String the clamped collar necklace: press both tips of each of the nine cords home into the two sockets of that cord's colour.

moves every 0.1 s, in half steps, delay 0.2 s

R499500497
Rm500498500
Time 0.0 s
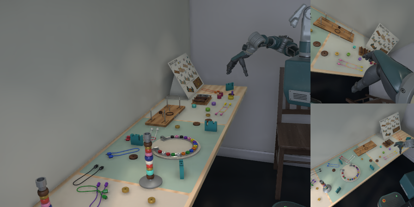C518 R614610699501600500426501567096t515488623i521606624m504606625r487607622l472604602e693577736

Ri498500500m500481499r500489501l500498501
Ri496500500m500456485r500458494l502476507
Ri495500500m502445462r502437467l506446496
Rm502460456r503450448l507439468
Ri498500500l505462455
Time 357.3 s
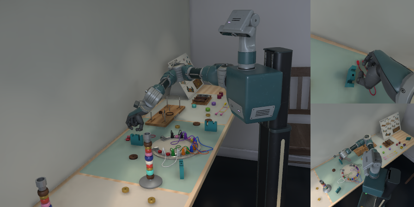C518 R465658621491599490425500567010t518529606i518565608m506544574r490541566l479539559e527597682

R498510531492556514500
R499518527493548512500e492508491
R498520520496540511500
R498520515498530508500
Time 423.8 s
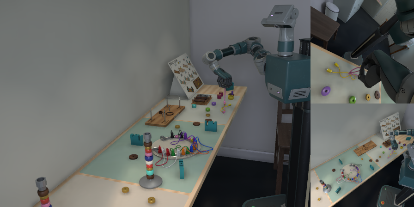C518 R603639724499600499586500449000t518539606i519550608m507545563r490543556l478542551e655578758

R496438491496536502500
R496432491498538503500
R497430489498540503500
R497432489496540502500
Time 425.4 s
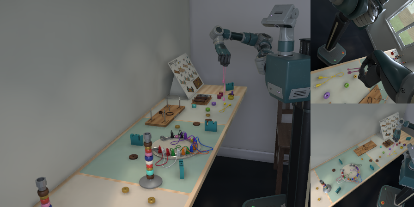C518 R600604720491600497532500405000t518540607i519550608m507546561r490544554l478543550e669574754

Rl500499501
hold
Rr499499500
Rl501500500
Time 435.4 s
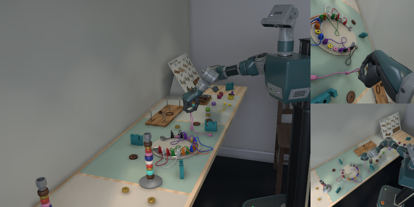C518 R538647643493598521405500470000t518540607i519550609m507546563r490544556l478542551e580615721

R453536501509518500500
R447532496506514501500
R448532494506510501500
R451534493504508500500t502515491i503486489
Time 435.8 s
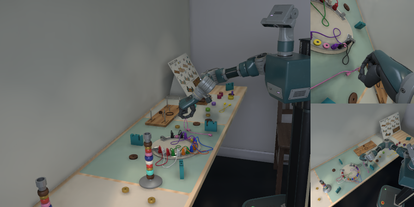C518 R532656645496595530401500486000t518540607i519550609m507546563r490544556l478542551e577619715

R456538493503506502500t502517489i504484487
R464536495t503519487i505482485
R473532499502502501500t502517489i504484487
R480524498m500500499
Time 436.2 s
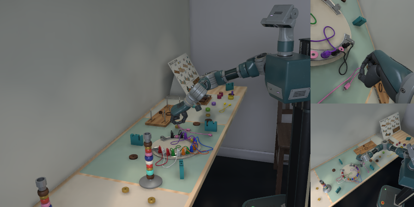C518 R521663644498594534400500493000t518540607i519550608m507546563r490544556l478542551e575621708

R488518498t502513492i503487490
R495510497
hold
Rm500500501
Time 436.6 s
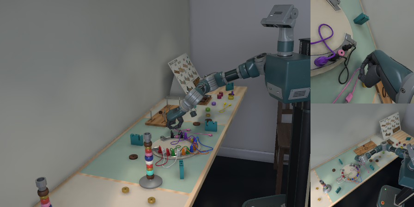C518 R516669644498594534400500494000t518540607i519550608m507546562r490544556l478542551e575623706

hold
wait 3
R500498500
Re498492503
hold
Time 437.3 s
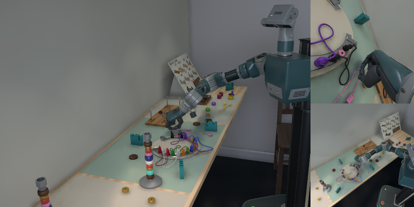C518 R516669644498594534400500494000t518540607i519550609m507546563r490544556l478542551e575624706

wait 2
Rr500499500
Rt501508494i502494493m500500502r500498502l500499501
Rt500498499i499505498m500498507r500499503l501498506
Rt500491501i499513500m500499507r500497507
Rt500489502i498513500m499499508r500498508l501499507
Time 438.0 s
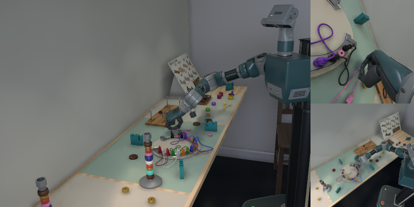C518 R516669644498594534400500494000t518540607i519550608m507545563r490543556l478542551e574623706

hold
Rt500497499m500499503l501499502
Rm500500502r500500501l500500501
Rr500500501
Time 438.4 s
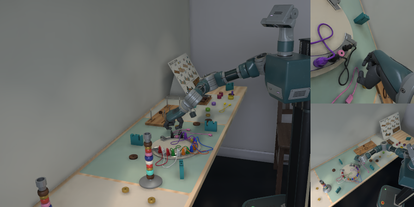C518 R516669644498594534400500494009t517530608i518564607m506544572r490540565l479539559e574623706

hold
R503496499i500499500
R503488499
R503478499
R504472500497494501500
R508470502493484501500
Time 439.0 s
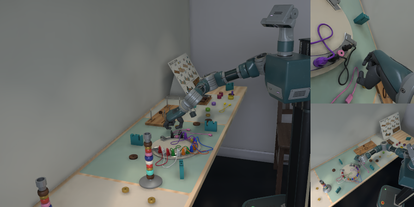C518 R516669644498594534400500494009t518530606i518565608m506544574r490540566l478539560e574622706

R510468506487474499500
R514470508483466497500
R516478512480456495500
R520488514477446492500
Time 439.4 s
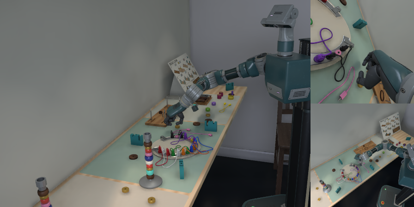C518 R517663645495596529401500484009t518530606i518565608m506544574r490540566l478539560e576620712

R522496515475442488500
R523498516474442485500
R525496517475442483500
R525496517479440481500
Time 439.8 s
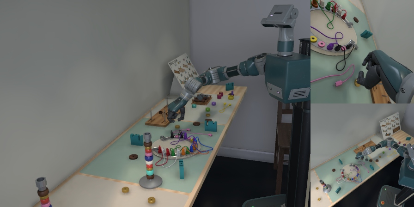C518 R520660647494599512413501450009t518530606i518565608m506544574r490540566l478539560e584617726

R525498517481440478500
R523500516483442477500
R521506512485446478500
R520512509489450478500
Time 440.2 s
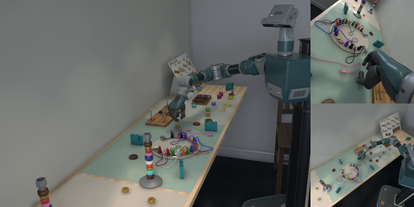C518 R526660650507600496441501419009t518530606i518565608m506544574r490540566l478539560e590614733

R516516504492458482500
R512518502494466485500e476508470
R509520500497476489500
R504518500499486493500
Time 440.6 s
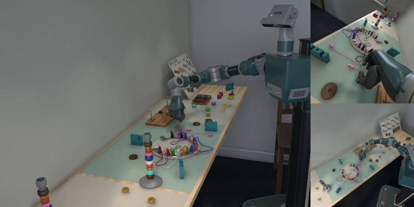C518 R530662652524597493473500404009t518530606i518565608m506544574r490540566l478539560e587617729

R503512499
hold
R503500499
hold
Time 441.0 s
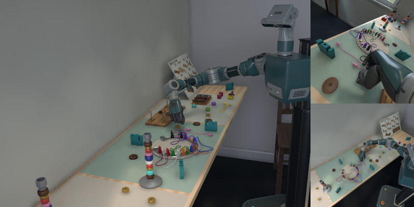C518 R531665653530595494485499401009t518530606i518565608m506544574r490540566l478539560e584618725

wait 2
R504500493502502501500
R505502487503504499500
R506508481503508499500
R506514478500508500500
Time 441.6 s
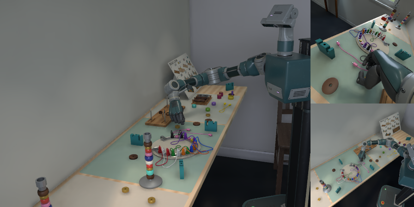C518 R531666652530595495483500401009t518530606i518565608m506544574r490540566l478539560e584618725

R508520482500508500500
R505526487
R504530493
R502528497
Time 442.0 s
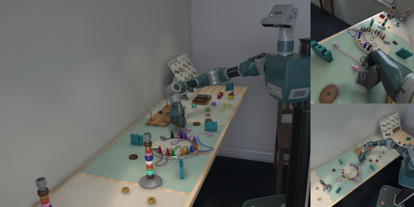C518 R532669649530595494478501402009t518530606i518565608m506544574r490540566l478539560e584620725

R503522499
R503516499
hold
hold
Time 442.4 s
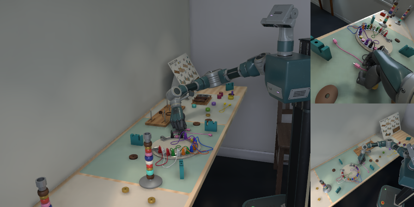C518 R532675648531595494478501402009t518530606i518565608m506544574r490540566l478539560e585622724

R501502498499502502500t500502500i500498500
Rt500505500i501495500
hold
Ri500495500
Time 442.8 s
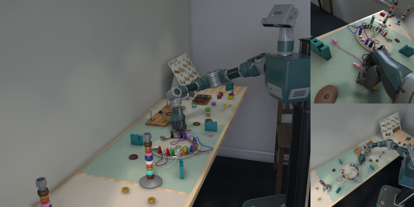C518 R532675648530595493477500403008t518530606i518564607m506544574r490540566l478539560e585623724

Ri500495500
hold
Rt499502500i500495500
Rt499503500i500495500
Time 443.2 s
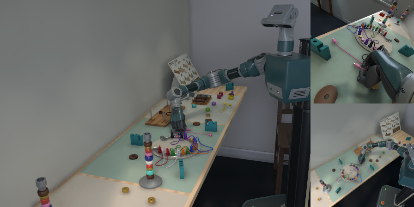C518 R532675648530595493477500403001t518534606i518558608m506544574r490540566l478539560e585623724

Ri501495500
Rt500503501i501495500
Rt500503501i501496500
Ri500496499
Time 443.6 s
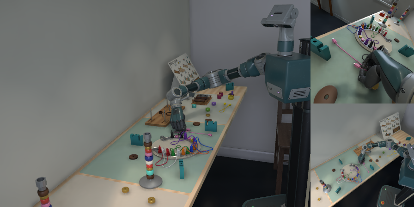C518 R532675648530595493477500403000t517537606i519553608m506544574r490540566l478539560e585623724

Rt500504500i500496498
R503502499t500505500i500499499
R503494499t500505497i501495497m500500499r500500499
R503482499502498505500t502515491i503486490m500500497r500500497l501500498
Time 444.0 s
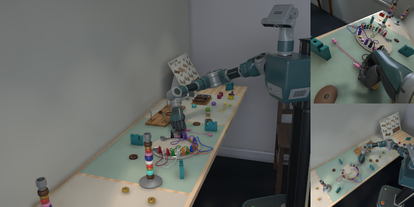C518 R532675648530595493477500403000t518538607i519551608m506544574r490540566l478539560e585623724

R497464498501498510500t503522483i505479482
R488450500504498514500t503518488i504483487m500500497r500500497l501500497
R475442500505494519500t502514491i503486490m500500497r500500497
R459436500506492526500t502512493i502488492m500500497r500500497l501500498e481468494
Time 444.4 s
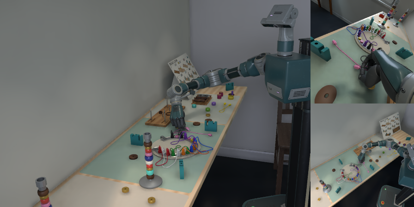C518 R531670648525597494478499402000t517540606i519550607m506544572r490540564l479539558e585621725

R441434499506488531500m500500497r500500497l501500498
R426434502506486533500m500500497r500500497l500500498
R413438499505484535500i502488491m500500497l500500498
R405440501504484537500m500500497r500501497l500500498
